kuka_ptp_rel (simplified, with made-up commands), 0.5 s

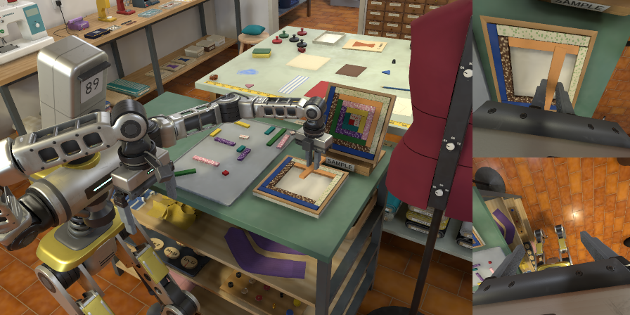R joints 150 17 -119 79 -35 98 -130, 394 -86 369, 0 0 -100, 0 -100 0, 110. L joints 87 70 -79 61 85 -97 75, 450 558 97, 0 0 -100, 99 -12 0, 18. Torso joints 322. Base. Camera 942 -504 927, -50 66 -56, 82 56 -8

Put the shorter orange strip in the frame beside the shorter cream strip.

R: PTP_REL {A1 -0.05, A2 0.06, A3 -0.03, A4 0.19, A5 -0.04, A6 -0.16, A7 0.04}
L: PTP_REL {A1 1.68, A2 -4.59, A3 -2.22, A4 -4.08, A5 0.03, A6 0.78, A7 5.97}
L: GRIP(0.0)
SET_torso({t1 1.0})
